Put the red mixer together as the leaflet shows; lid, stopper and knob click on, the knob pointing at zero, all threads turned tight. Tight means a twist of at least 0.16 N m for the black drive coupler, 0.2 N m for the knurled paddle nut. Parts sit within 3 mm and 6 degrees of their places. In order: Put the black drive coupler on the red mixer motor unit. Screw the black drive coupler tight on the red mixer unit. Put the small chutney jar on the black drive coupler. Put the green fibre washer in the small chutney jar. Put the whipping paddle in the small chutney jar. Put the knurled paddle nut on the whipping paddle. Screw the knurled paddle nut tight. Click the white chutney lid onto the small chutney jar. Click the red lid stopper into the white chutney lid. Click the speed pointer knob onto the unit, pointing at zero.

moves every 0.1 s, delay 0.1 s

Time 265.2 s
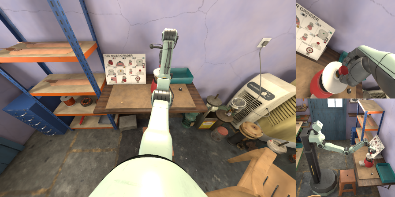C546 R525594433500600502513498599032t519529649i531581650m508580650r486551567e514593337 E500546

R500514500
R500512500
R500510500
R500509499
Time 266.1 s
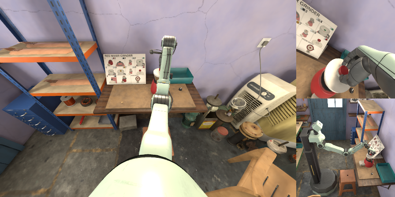C546 R525601432500600502513498599032t519529649i531581650m508580650r486551567e514599335 E500546

R500505500t504532490i497483495m500486495r500500501
R500509500t505540485i497479493m500483493
R500512500i497479493
R500516501t505540485i497478493m499482493r500500499
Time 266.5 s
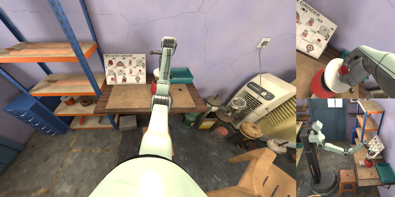C546 R525602433500600503513497599030t520531648i531580650m508580650r486551568e514600336 E500546

R500516501
R500516501t504539485i497479493m499481492
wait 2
R500510501
R500505501
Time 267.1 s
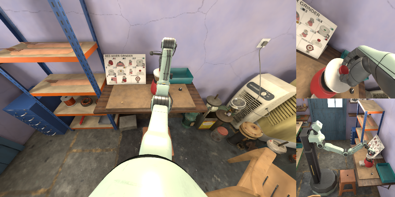C546 R525603433500600503513497599030t519531648i532580650m508580649r486551567e514601336 E500546

R500501501
R500497501
R500496500
hold
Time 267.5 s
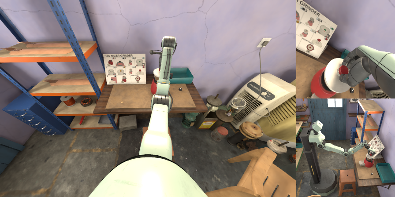C546 R525602432500600501513499599030t519531648i532580650m508579650r486551567e514599335 E500546

hold
R500498500
R500500500t503530490i497484495m499485494
Rt501511498i499495499m500495499
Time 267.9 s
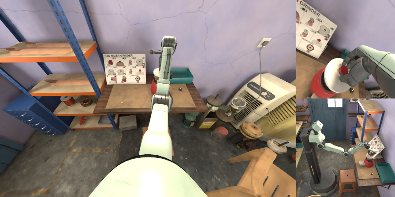C546 R525602432500600501513499599030t519531648i532580650m508579650r486551567e514599335 E500546

R500500500t500499500i500501500m500501500
R500500500
Ri500501500
Rt500500499m500501500
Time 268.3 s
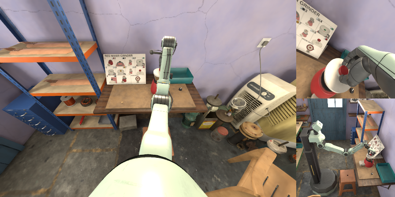C546 R525602432500600502513498599035t519528649i532582650m508581650r486551567e514599335 E500546

Rt500498500i500503500m500503500
Rt500497500i500504500m500504500
R500499500t500497500
R500492500t500496500i500505500m500505500r500498505
R500485500t500496500i499504500m500505500r500497508
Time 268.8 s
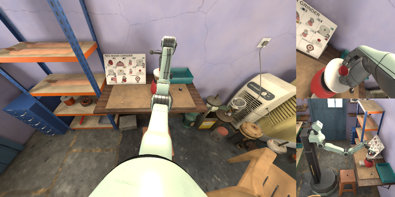C546 R525602432500600502513498599041t519525648i532586650m508585650r486551567e514599335 E500546

R500483499t500498501r500498509
R500485499r500499507
R500489500
R500494500r500500503
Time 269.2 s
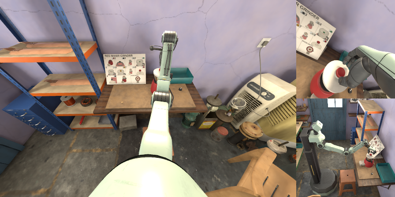C546 R525595432500600502513498599049t519522649i531590650m508590650r486548577e514594337 E500546

R500498500
hold
R500499500
hold
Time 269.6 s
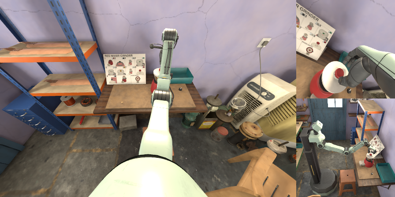C546 R525594432500600502513498599049t519522649i531590650m508590650r486548580e514593337 E500546

hold
hold
R509503500500502500500t500504500i500496500m500496500
R521508501500505500500t501508498i500496499m500496499r500500499
R534513501501509500500t500503500i500498500m500499500r501500500
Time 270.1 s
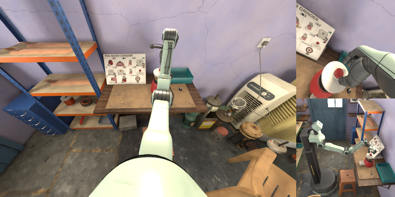C546 R527594432500600502514498599047t519523649i531589650m508589650r486548580e515593337 E500546

R544516501501512500500i500499500m500499500r500500501
R551518501501513500500r500500501
R552520502501514499500
R549524502501513499500
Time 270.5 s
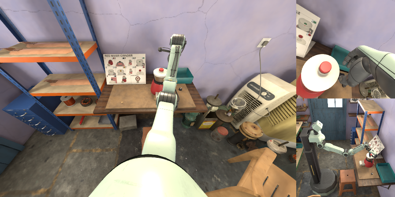C546 R545601433500600502530498595041t519526649i531586650m508586650r487548580e522595335 E500546

R544529502502512499500
R537537501501510499500
R530545501501508499500
R524550501501506499500
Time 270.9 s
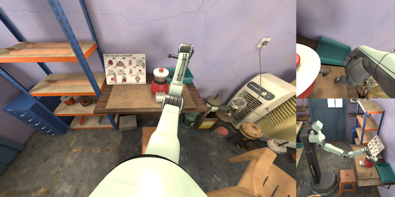C546 R565614434501600503547497588041t519526649i531586650m508586650r487548580e529598332 E500546

R519553501501505499500
R516551501501505499500
R514547500501504499500
R509537500501502499500
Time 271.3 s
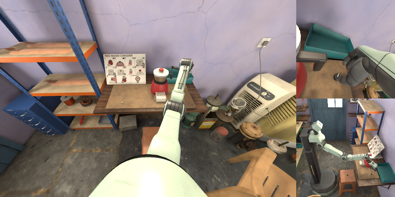C546 R575636434502600503555496584041t519526649i531586650m508586650r487548580e531606328 E500546

R504528500
R501523501501501499500
R500522500
R500516500500500500500
